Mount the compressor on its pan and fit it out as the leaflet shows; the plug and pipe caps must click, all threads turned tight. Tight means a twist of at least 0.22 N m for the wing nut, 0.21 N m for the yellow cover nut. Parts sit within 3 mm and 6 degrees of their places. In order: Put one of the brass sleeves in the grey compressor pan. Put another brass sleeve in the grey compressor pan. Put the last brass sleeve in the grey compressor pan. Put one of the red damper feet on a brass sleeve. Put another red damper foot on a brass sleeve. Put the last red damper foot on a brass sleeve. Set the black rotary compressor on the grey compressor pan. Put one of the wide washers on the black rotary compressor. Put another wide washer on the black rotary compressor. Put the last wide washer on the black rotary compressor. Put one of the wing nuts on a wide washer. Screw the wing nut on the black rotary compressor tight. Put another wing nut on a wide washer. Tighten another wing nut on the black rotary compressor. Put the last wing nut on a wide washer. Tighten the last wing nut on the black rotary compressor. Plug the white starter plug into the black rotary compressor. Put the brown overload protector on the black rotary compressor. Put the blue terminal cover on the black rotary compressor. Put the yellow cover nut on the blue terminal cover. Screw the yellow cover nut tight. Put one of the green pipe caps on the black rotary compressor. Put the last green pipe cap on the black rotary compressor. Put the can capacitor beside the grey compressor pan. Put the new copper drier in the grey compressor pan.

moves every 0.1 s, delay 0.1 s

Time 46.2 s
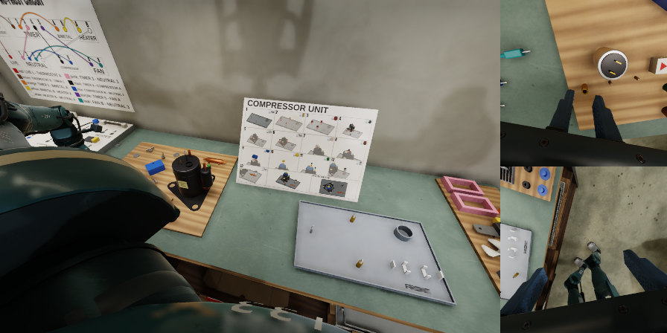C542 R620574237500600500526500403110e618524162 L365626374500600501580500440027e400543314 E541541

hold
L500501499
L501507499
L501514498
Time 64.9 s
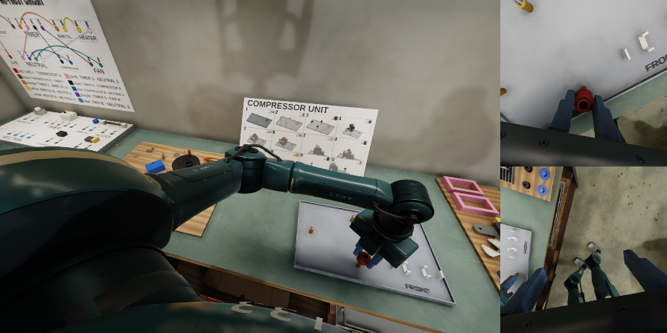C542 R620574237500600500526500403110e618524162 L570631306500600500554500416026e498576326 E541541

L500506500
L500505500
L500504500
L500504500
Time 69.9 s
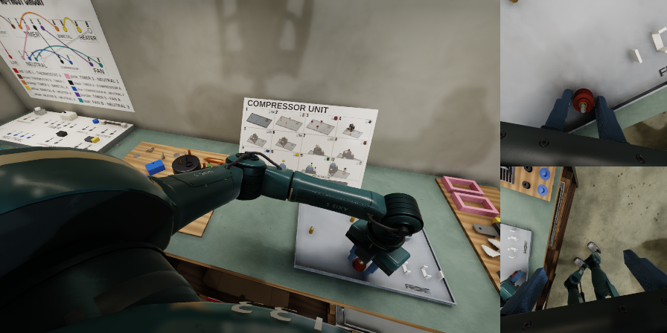C542 R620574237500600500526500403110e618524162 L570638306500600500554500416037e498579324 E541541

L500499501
L500491501
L499481501
L495471501
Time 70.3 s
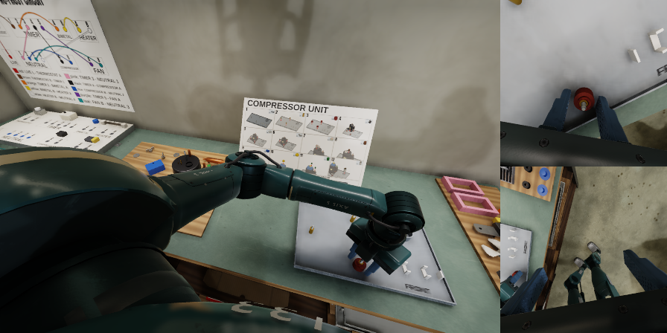C542 R620574237500600500526500403110e618524162 L570634306500600500554500416037e498577325 E541541

L488467503
L472472508
L457482511500500501507
L448490514
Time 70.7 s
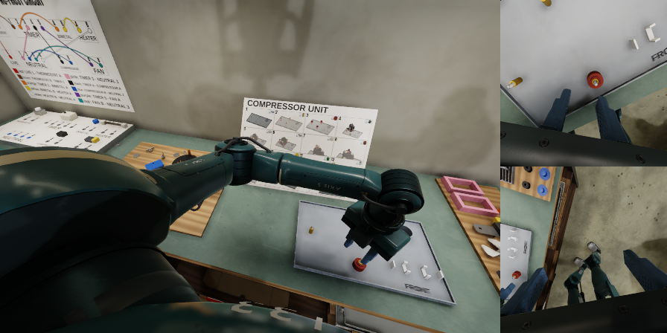C542 R620574237500600500526500403110e618524162 L559623309500600501554501416041e488573332 E541541

L446493514
L445495514
L446495514499499500500
L446495514
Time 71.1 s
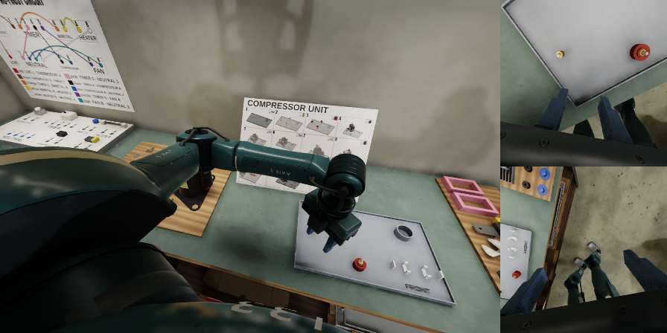C542 R620574237500600500526500403110e618524162 L539620314500600501554501416044e472572337 E541541

L446496514
L446496514500500501500
L445497514
L445498514
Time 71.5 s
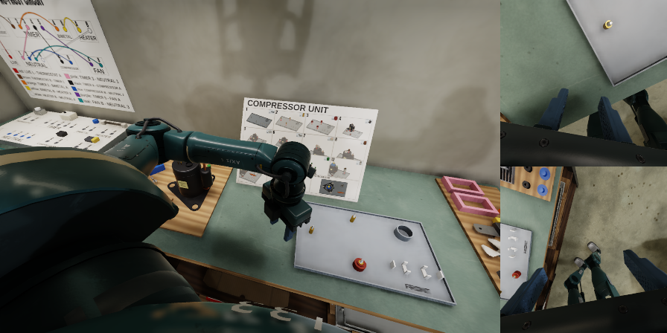C542 R620574237500600500526500403110e618524162 L513618320500600500555500416044e441566337 E541541

L446498514
L446499514
L447500514
L447501514
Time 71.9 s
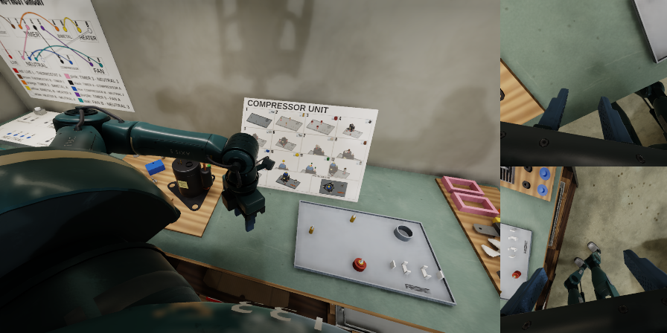C542 R620574237500600500526500403110e618524162 L491618325500600500555500416044e416554328 E541541

L447502514
L446503514500499501500
L446503514
L446504514
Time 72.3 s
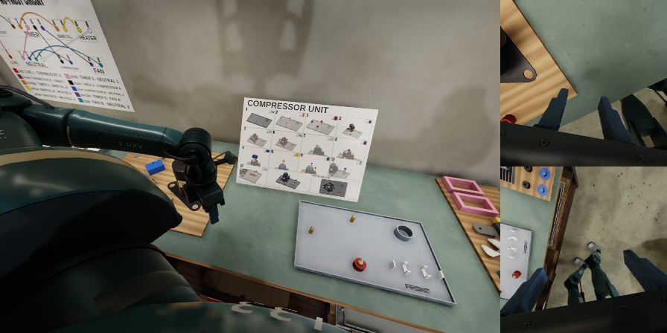C542 R620574237500600500526500403110e618524162 L468618331500600500555501417044e400539313 E541541

L447505514e478471464
L447505514
L447505514
L447505514
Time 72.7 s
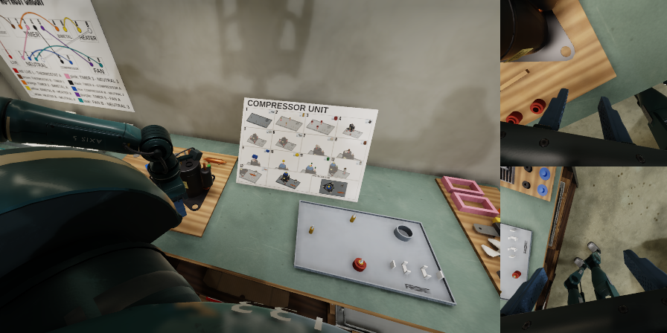C542 R620574237500600500526500403110e618524162 L448620336500600500556500417044e394530302 E541541

L448505514500499500500
L454506512
L463509510
L478513506
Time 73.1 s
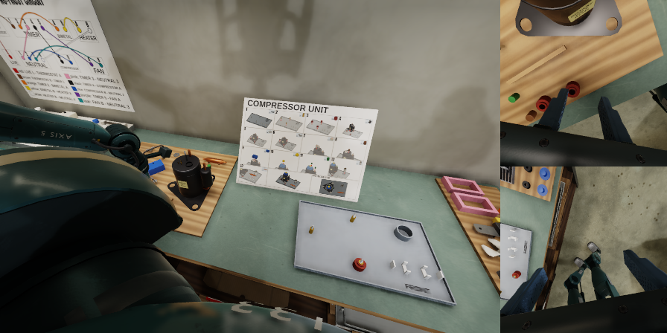C542 R620574237500600500526500403110e618524162 L426623341500600501556500417044e392522293 E541541

L491515502
L499511500e500507504
hold
L500500500
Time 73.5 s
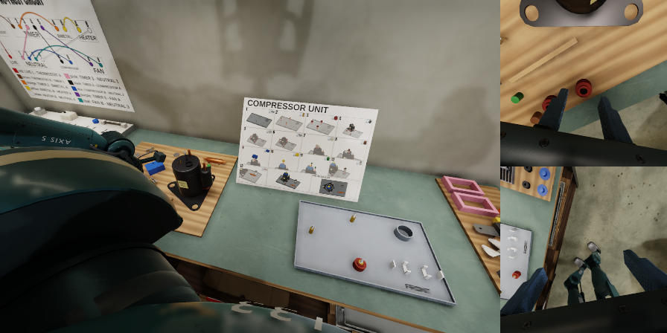C542 R620574237500600500526500403110e618524162 L423627342500600500556500417044e392524294 E541541

hold
L500501500
L500508500
L500515500500501500500
L501518500
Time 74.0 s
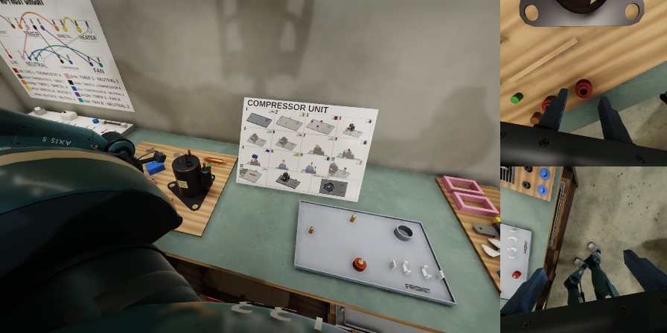C542 R620574237500600500526500403110e618524162 L423629342500600501556501417044e392525296 E541541

L500518500
L500515500
L500510500
L500505500
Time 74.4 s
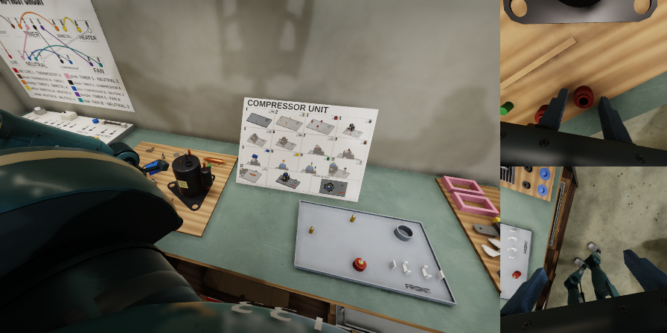C542 R620574237500600500526500403110e618524162 L423636342500600500556501417044e393528300 E541541

L500502500
hold
L500500500500500500497
hold
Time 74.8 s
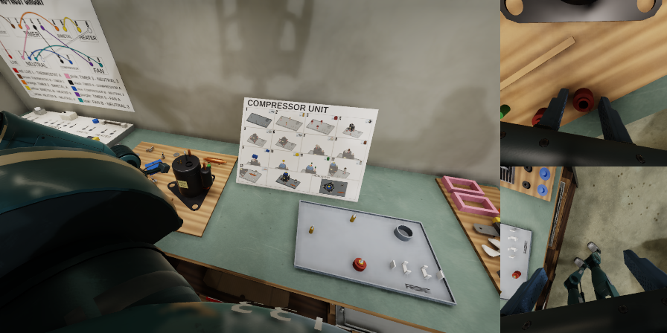C542 R620574237500600500526500403110e618524162 L423637342500600501556501417044e393528300 E541541

hold
L500500500500500500497
hold
L500500500500500500497
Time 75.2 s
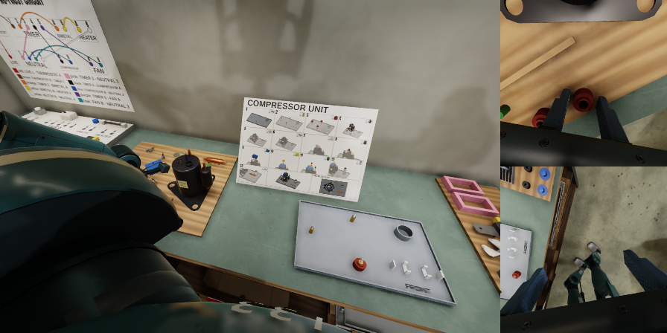C542 R620574237500600500526500403110e618524162 L423637342500600501556501417038e393528300 E541541

hold
L500500500500500500497
hold
L500500500500500500497
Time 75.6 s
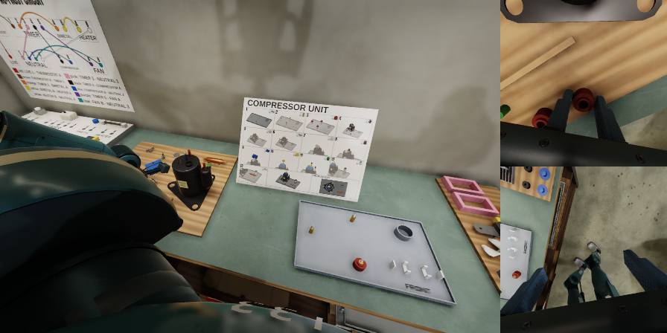C542 R620574237500600500526500403110e618524162 L423637342500600501556501417032e393528300 E541541

hold
L500500500500500500497
hold
L500500500500500500497
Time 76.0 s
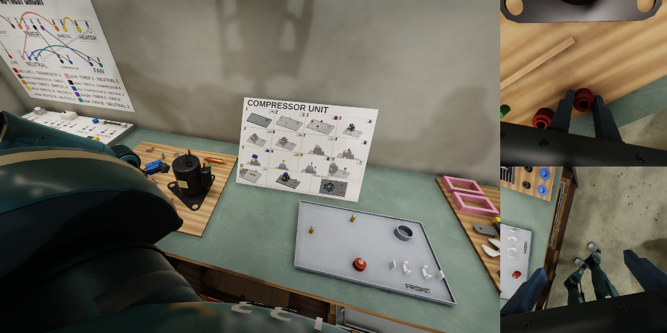C542 R620574237500600500526500403110e618524162 L423637342500600501556501417026e393528300 E541541

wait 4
L500490500
L501480500
L507472500
L517470500
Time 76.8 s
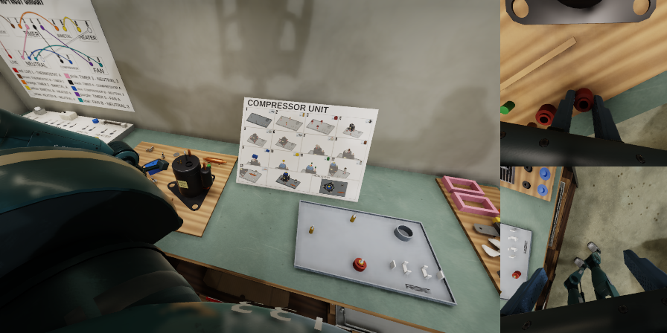C542 R620574237500600500526500403110e618524162 L424632342500600501556501417026e392525297 E541541

L533476499
L547485499
L555491498
L556493499
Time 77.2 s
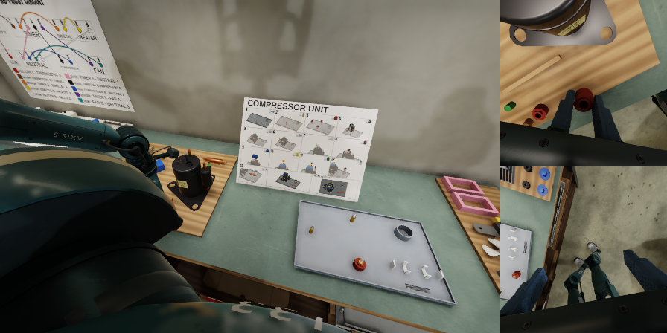C542 R620574237500600500526500403110e618524162 L439623342500600501556501417026e394528301 E541541

L556494498
L556494499
L556494499
L555494499500501500500
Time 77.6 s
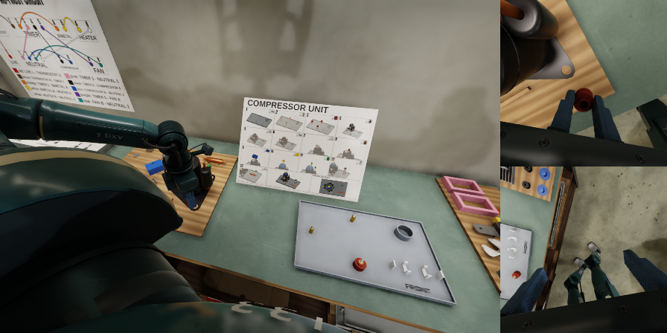C542 R620574237500600500526500403110e618524162 L463620341500600500556501417026e401540315 E541541

L555494498
L556495498e539531533
L556497498500500499500
L556497499
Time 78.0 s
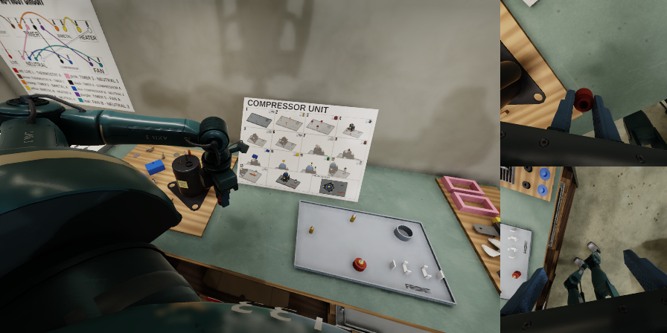C542 R620574237500600500526500403110e618524162 L486618341499600500555500416026e417553328 E541541

L556498498
L556499498
L556500499
L556501498
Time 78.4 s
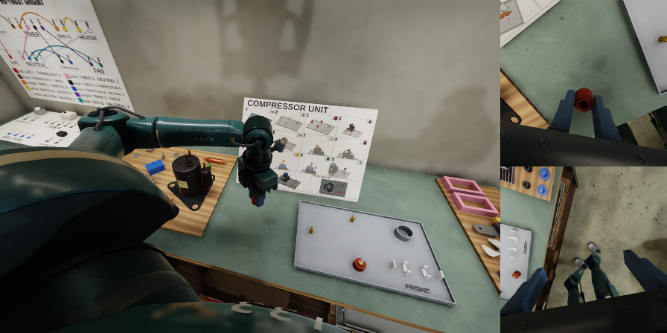C542 R620574237500600500526500403110e618524162 L510617341500600500555500416026e439563337 E541541

L556502498
L556502498500501500500
L556503498
L556504499
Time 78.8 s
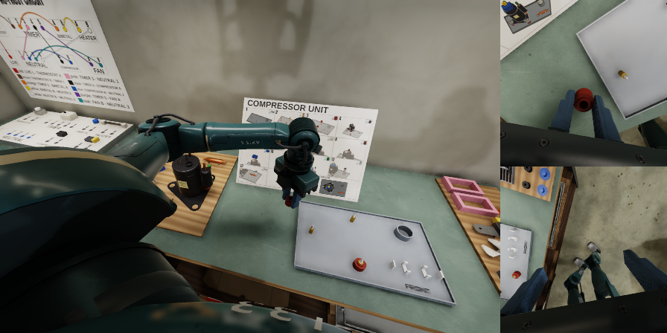C542 R620574237500600500526500403110e618524162 L534618340499600499554500416026e463567339 E541541

L556504498
L556504498
L556504498
L554505499
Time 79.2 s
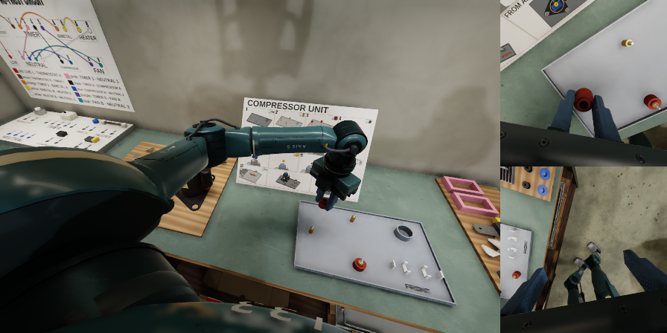C542 R620574237500600500526500403110e618524162 L557620340499600499554500416026e486568335 E541541

L548506499501501499500
L539508500
L523512500
L510515501
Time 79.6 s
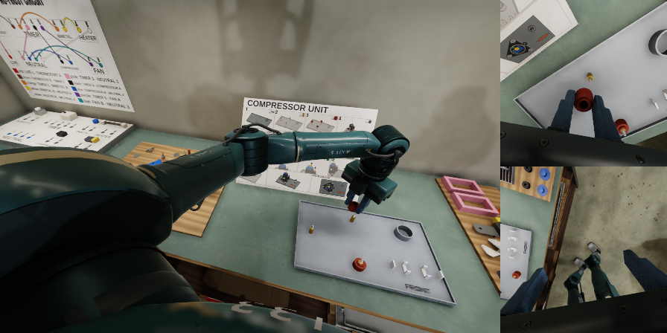C542 R620574237500600500526500403110e618524162 L576623340499600500554500416026e503566327 E541541

L502512501
hold
hold
hold
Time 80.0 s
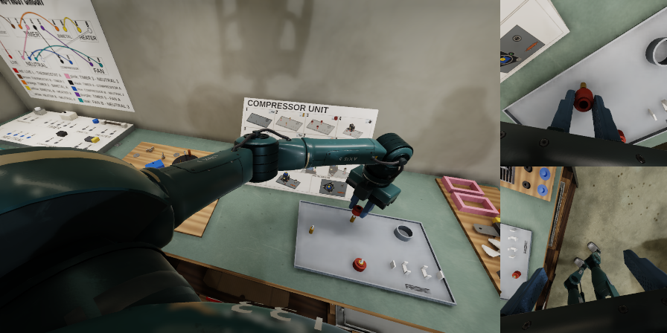C542 R620574237500600500526500403110e618524162 L577627340500600500554500416026e504567326 E541541

L499505501
L499510502
L500512501
L501511500
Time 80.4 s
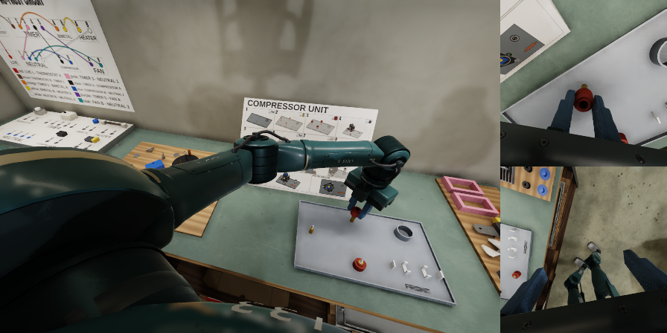C542 R620574237500600500526500403110e618524162 L577630340500600500554500416026e504569325 E541541

L500508500
L500506500
L500505500
L500504499
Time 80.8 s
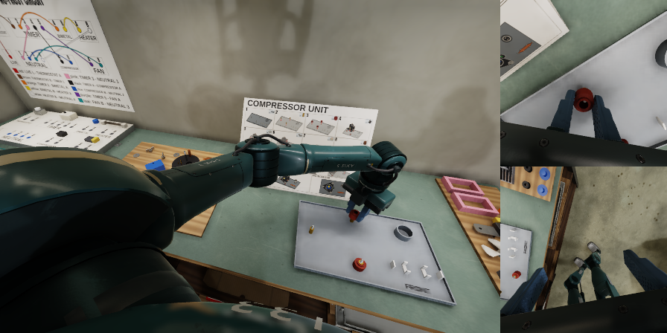C542 R620574237500600500526500403110e618524162 L577632340500600500554500416026e504570325 E541541

L500505500
hold
hold
L500500500
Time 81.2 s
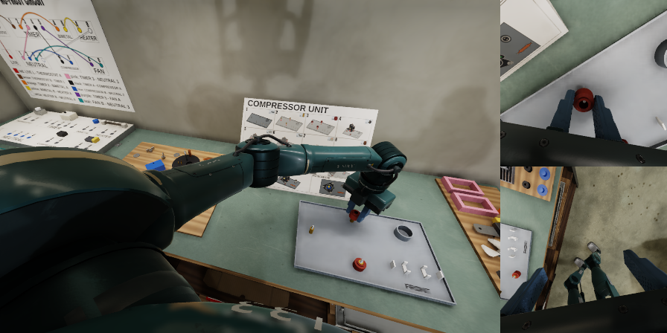C542 R620574237500600500526500403110e618524162 L577632340500600500554500416027e505570325 E541541

L499495500
L500491500
L500489500
hold
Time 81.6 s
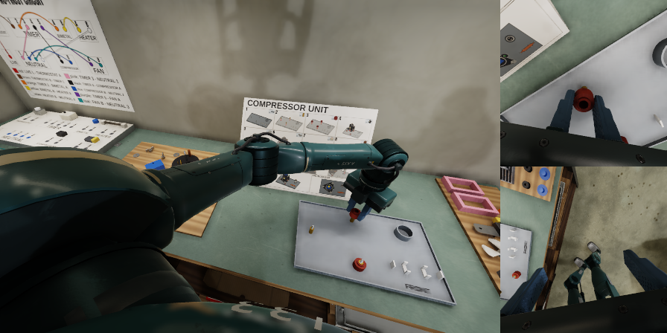C542 R620574237500600500526500403110e618524162 L577630340500600500554500416027e504568326 E541541

L500500500
hold
hold
hold
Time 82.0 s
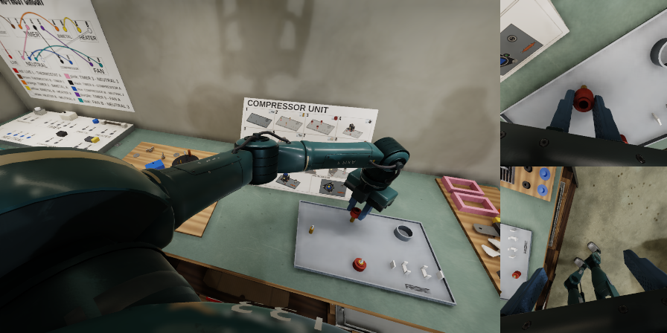C542 R620574237500600500526500403110e618524162 L577630340500600500554500416027e504568326 E541541

L500504500
L500508500
L500508500
L500505500
L500505500
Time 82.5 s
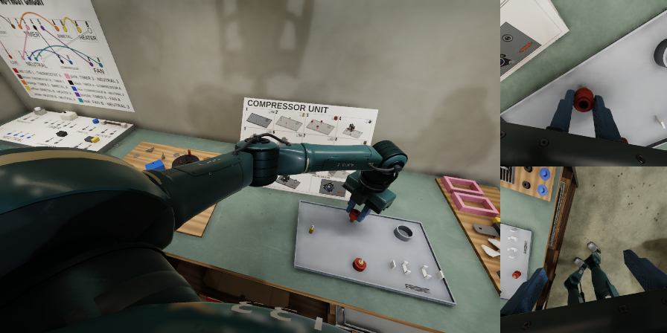C542 R620574237500600500526500403110e618524162 L577632340500600500554500416027e504569325 E541541

L500505500
hold
hold
hold
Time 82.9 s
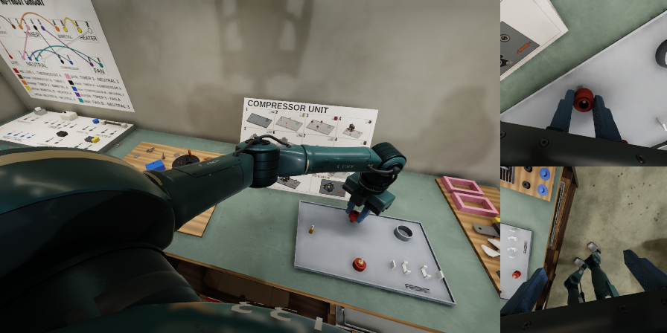C542 R620574237500600500526500403110e618524162 L577633340500600500554500416027e504570325 E541541

hold
hold
L500505500
L500509500
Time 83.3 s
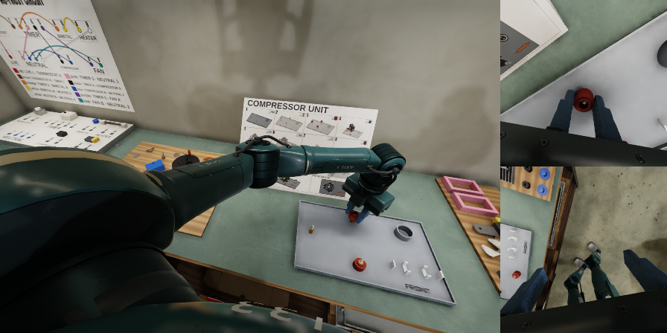C542 R620574237500600500526500403110e618524162 L577634340500600500554500416027e504570324 E541541

L500511499
L500509500500500500510
L500506500
hold
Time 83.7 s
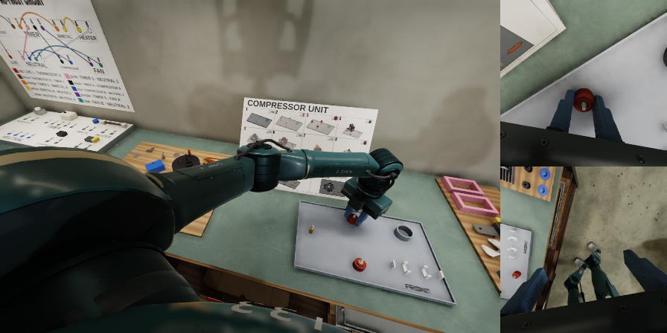C542 R620574237500600500526500403110e618524162 L577638340500600500554500416032e505572323 E541541

hold
L500498500
L500491500
L499482501
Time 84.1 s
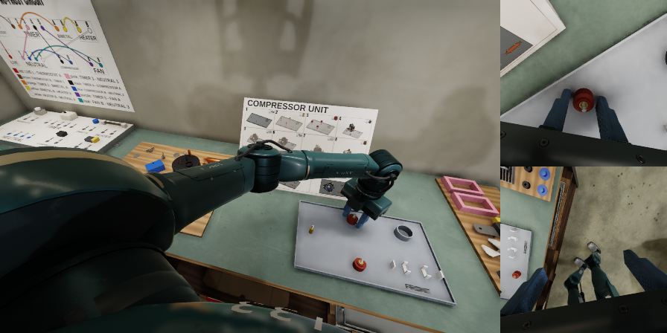C542 R620574237500600500526500403110e618524162 L577637340500600500554500416037e505571324 E541541

L495472501
L489467501
L473471502
L458480503500499500507
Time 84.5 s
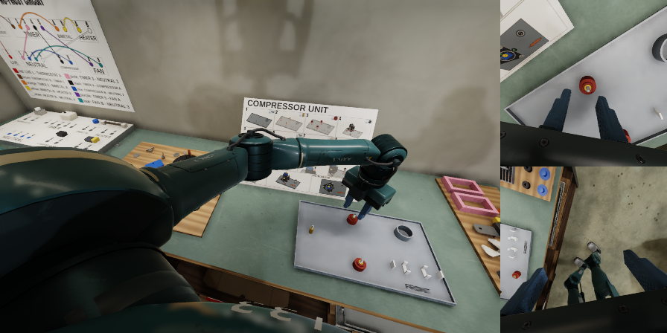C542 R620574237500600500526500403110e618524162 L572624340500600500554500416037e497567330 E541541

L448490503
L445494502
L445495502
L445495503
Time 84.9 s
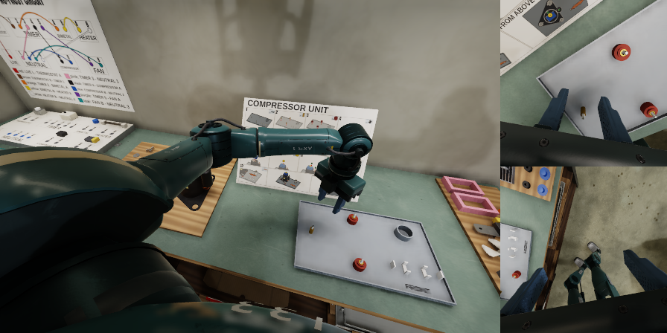C542 R620574237500600500526500403110e618524162 L549621341501600501554500416044e475568338 E541541

L445495503
L445495503
L445496503
L445496503
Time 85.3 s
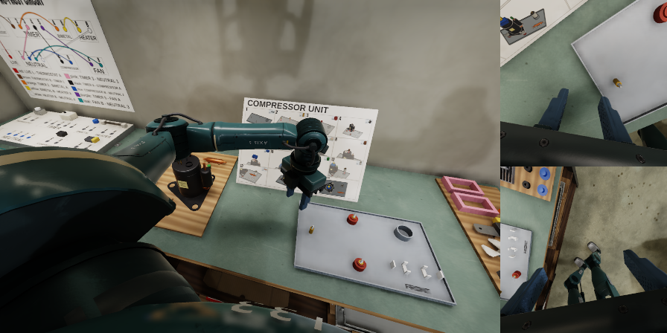C542 R620574237500600500526500403110e618524162 L529618342501600501554500416044e458566340 E541541

L445497502
L446497502
L446499503
L445499503500499501500
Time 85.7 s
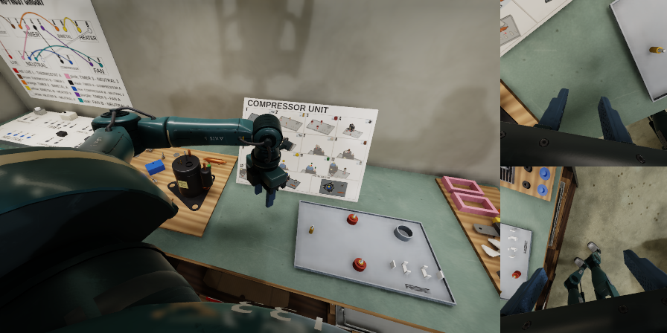C542 R620574237500600500526500403110e618524162 L504617343500600501554500416044e429559334 E541541

L445499503
L446500503
L446501503
L446502503
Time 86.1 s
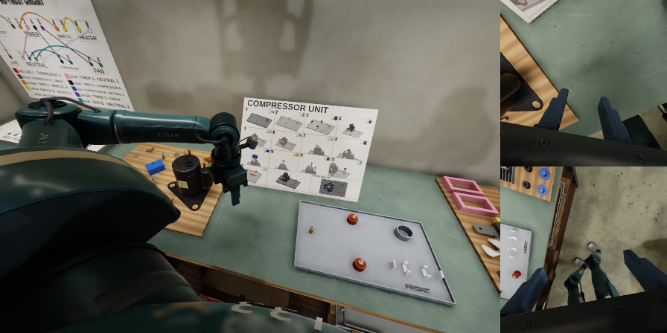C542 R620574237500600500526500403110e618524162 L483617343500600501555501417044e414552327 E541541

L445502502
L445503503
L446503503
L446504503e482474468
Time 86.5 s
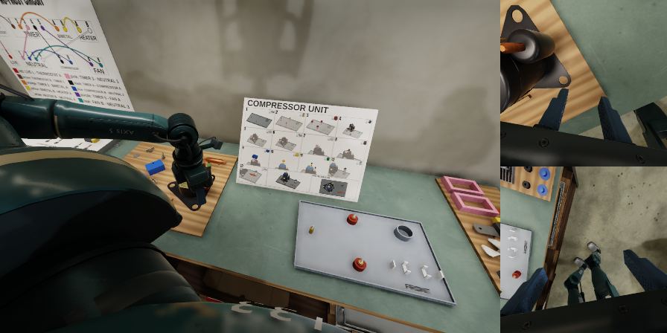C542 R620574237500600500526500403110e618524162 L460618344500600501555501417044e400538313 E541541

L446505502e485478469
L446505503499499500500
L446505503
L446505503
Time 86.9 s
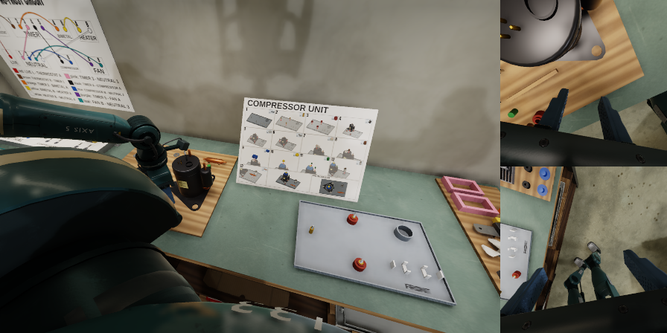C542 R620574237500600500526500403110e618524162 L435620345500600500556500417044e392526297 E541541

L446505503
L448506503e495494483
L455507503
L463508502
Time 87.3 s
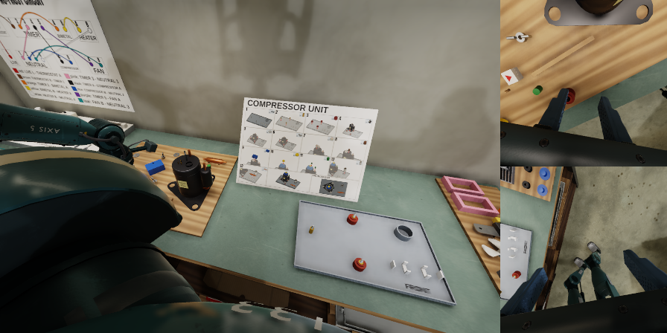C542 R620574237500600500526500403110e618524162 L413622346500600500556500417044e391523290 E541541

L478512501
L491515500
L499511500
hold
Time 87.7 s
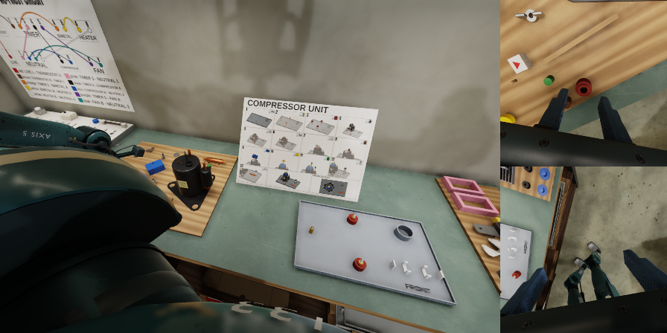C542 R620574237500600500526500403110e618524162 L407627346500600500556500417044e391524291 E541541

hold
hold
hold
L500508500
L501515500501500500500
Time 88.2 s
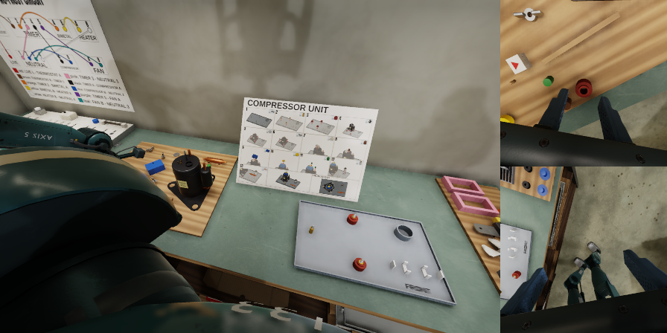C542 R620574237500600500526500403110e618524162 L407628346500600500556500417044e391524292 E541541

L501519500
L501519500
L500516500
L500511501
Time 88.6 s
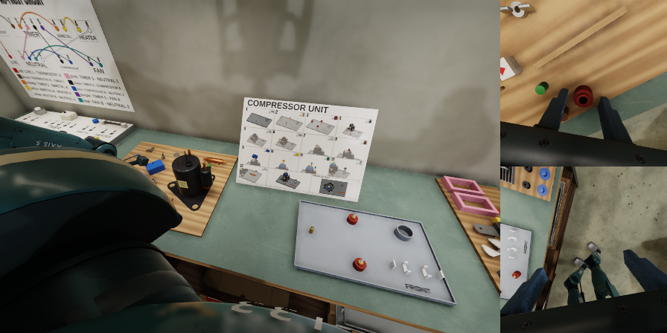C542 R620574237500600500526500403110e618524162 L408635346500600501556501417044e392526295 E541541

L500505500
hold
L500500500
L500500500500500500497
hold
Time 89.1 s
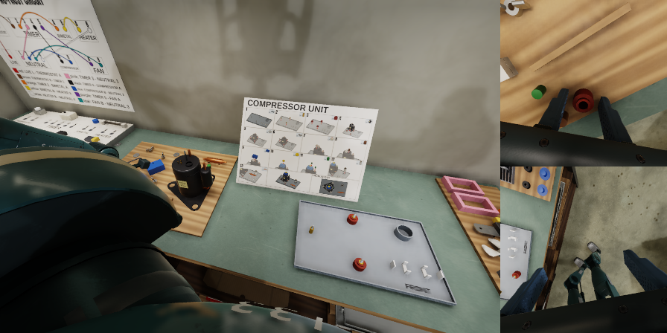C542 R620574237500600500526500403110e618524162 L407637346500600501556501417044e392528297 E541541

hold
L500500500500500500497
hold
L500500500500500500497
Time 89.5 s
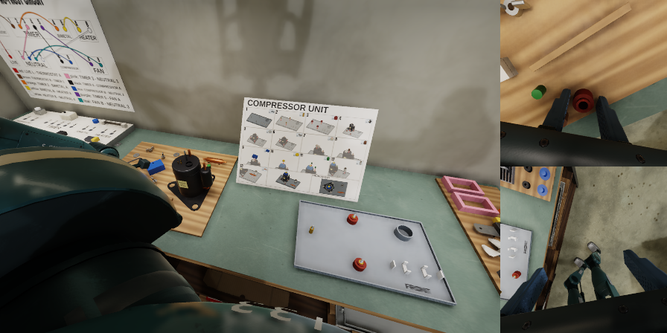C542 R620574237500600500526500403110e618524162 L407637346500600501556501417038e392528297 E541541

hold
L500500500500500500497
hold
L500500500500500500497
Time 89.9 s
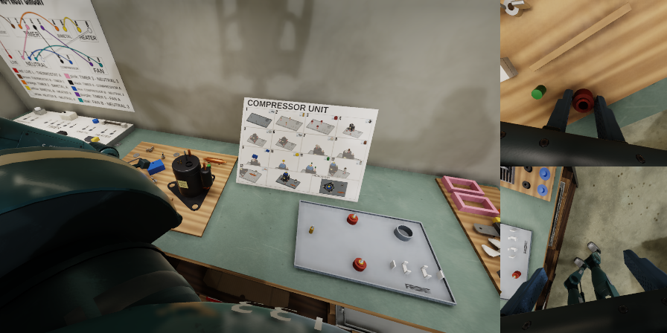C542 R620574237500600500526500403110e618524162 L407637346500600501556501417032e392528297 E541541

hold
L500500500500500500497
hold
L500500500500500500497
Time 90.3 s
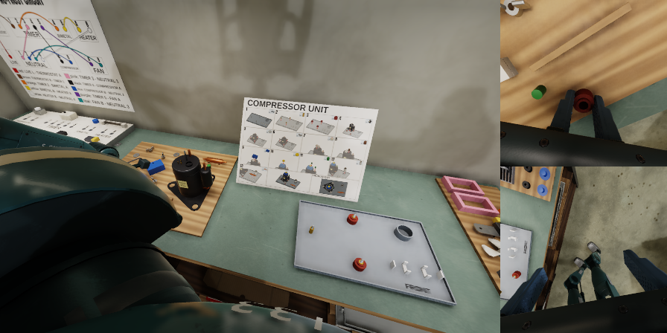C542 R620574237500600500526500403110e618524162 L407637346500600501556501417026e392528297 E541541

hold
hold
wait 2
L500491500
L501481500e496494488
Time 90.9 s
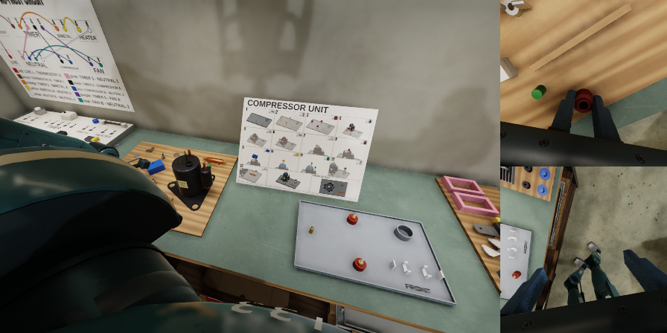C542 R620574237500600500526500403110e618524162 L408637346500600501556501417025e392527296 E541541

L506473499e495491484
L515470498
L530476496
L545485494
